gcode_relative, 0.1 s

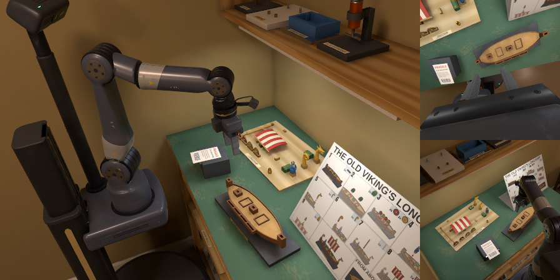R 401 -189 273, 6 0 -100, 2 -100 0, 48. Base. Camera 97 -1007 891, 23 80 -56, 93 -35 -12

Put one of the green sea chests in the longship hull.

G91 G1 X18.1 Y8.2 Z-11.0 A-0.1 B-0.4 C0.2 S45.0
